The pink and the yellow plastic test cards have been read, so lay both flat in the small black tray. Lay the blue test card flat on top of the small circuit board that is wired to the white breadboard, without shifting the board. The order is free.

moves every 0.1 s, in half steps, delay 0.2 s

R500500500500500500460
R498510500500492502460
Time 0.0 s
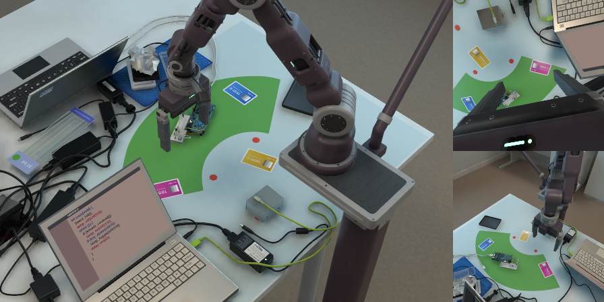C548 R487815543500600500431500428110e517697526

R494524500502480504460
R486546503504462506500
R480566505507446510460
R476580506507434514475
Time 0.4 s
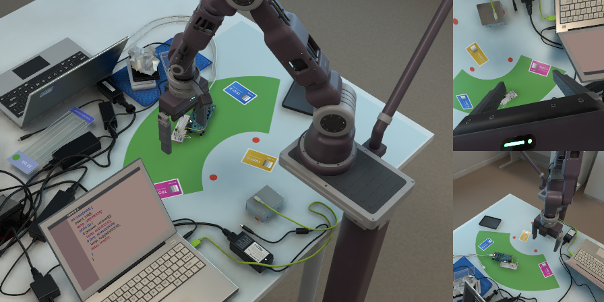C548 R486817543499600500435500424106e516698526

R474584504507430516500
R474584504505428516500
R472584504503428516500
R470584496501432516500
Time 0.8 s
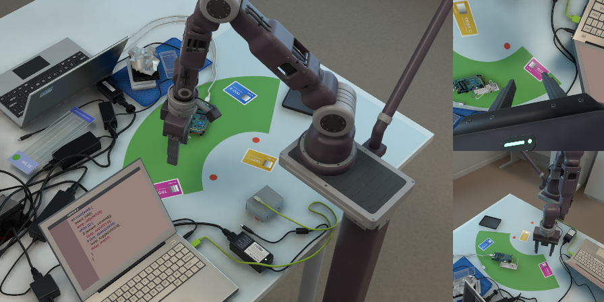C548 R481834544490599502476500403060e506707528

R463582483499438514500
R462568473499452512500
R464550466499468508500
R474528474498482506500
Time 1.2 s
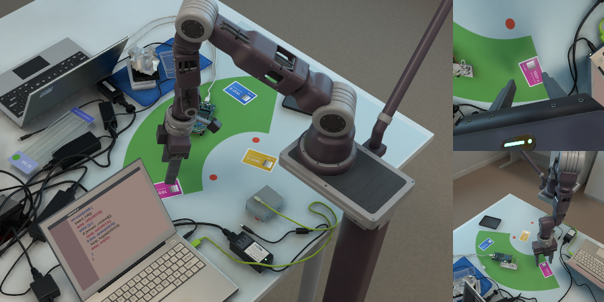C548 R475850542481598496520500402060e494722532

hold
R498502496
hold
hold
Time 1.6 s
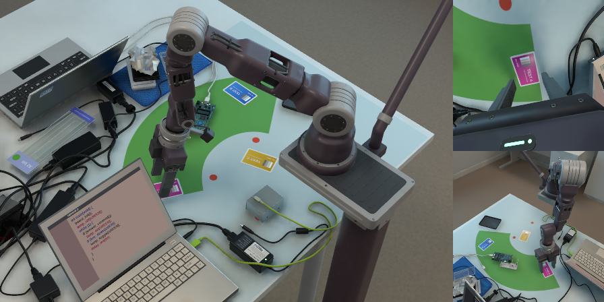C548 R471855538479597493531500405060e490729531

R500518502
R500534504502500498500
R500534502
R500522502
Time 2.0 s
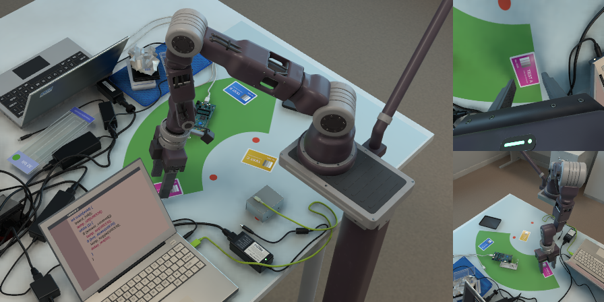C548 R471857538478597493531500405060e489730530

R500510500
hold
hold
R500504500500502500493
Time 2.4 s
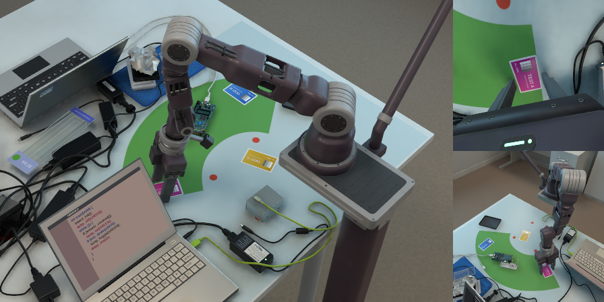C548 R471861538479598493531500405060e487734530

hold
hold
hold
hold
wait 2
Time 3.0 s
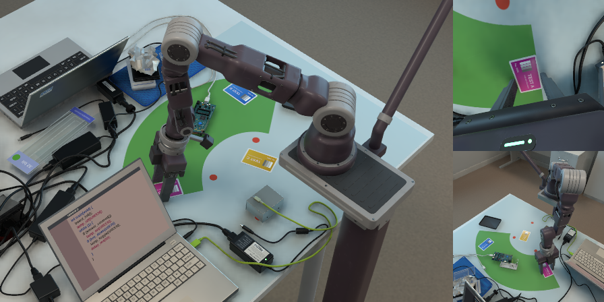C548 R471861538479598493531500405054e487734530

hold
R498492500
R500480502
R511468511500508502500
R528462524500518500500
R547452543500532500500
R564446558500544500500
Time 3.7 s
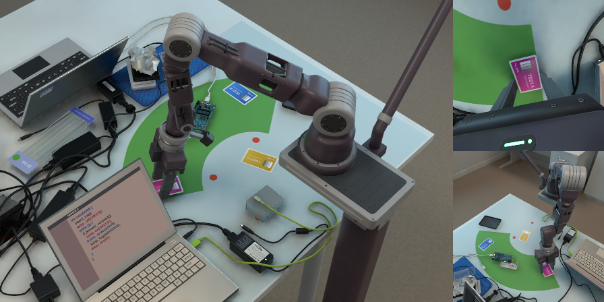C548 R472858539479598494529500404054e489731530

R579458573500554500500
R588478580500560500500
R592494584500562500500
R596498585500564498500e521506567
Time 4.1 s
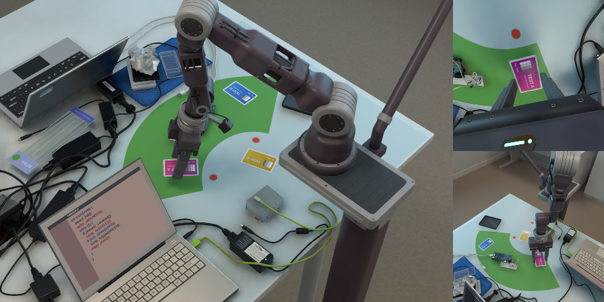C548 R483848550477597500502500400054e495722536

R594500586500564498500
R596500585500566498500
R596500587502566500500
R596500587502564498500
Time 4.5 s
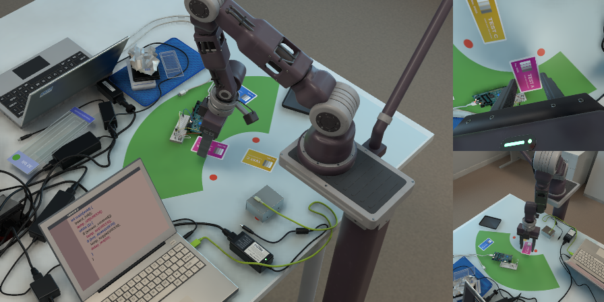C548 R501847566479597509461500408054e500722550

R594500586502564498500
R596500585500564498500
R596498587500566500500
R596498587502564500500
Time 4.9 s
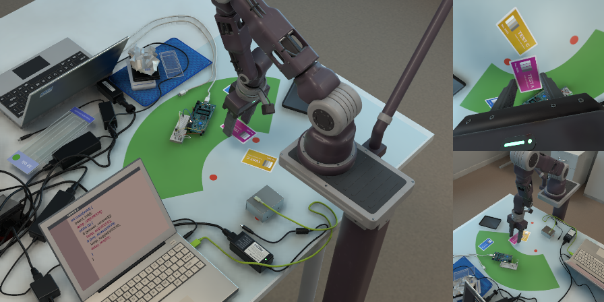C548 R520847583485597517425500434054e510723566

R594498588502566500500
R592500586502564498500
R592500586502564498500
R594504586502564498500
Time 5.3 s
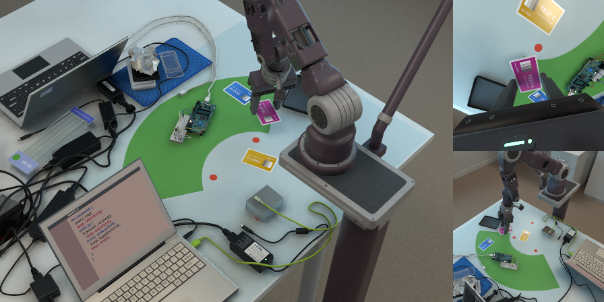C548 R539847600493597521404500472054e526723579

R592516584500562500500
R584528576500556500500
R566534561502544498500
R545528543502532498500
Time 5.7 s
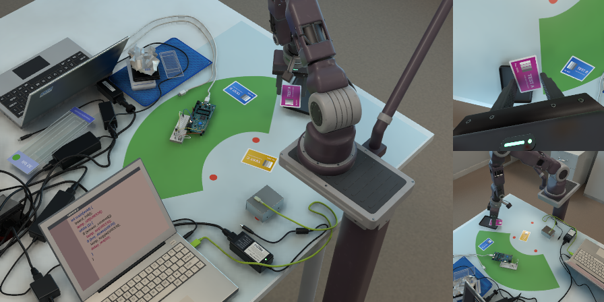C548 R557848616503598522401500515054e540724587

R524518522
R507506508502506500500
hold
R498500500
